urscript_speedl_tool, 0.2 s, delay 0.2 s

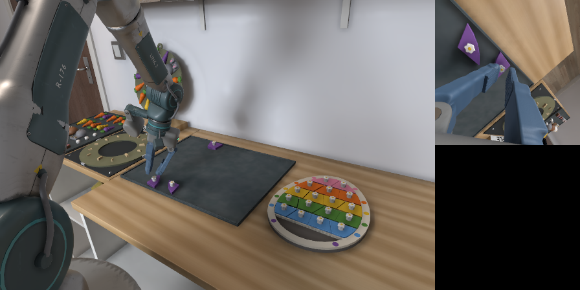R -233 440 776, -32 95 4, -94 -32 9, 17. Base. Camera 496, -3 43 90, 100 7 0

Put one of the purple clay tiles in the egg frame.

speedl(in_tool([-0.003, -0.014, 0.054, -0.04, 0.00, 0.00]), a=5)
rq_move(207)
set_base([0.000, 0.000, 0.00])
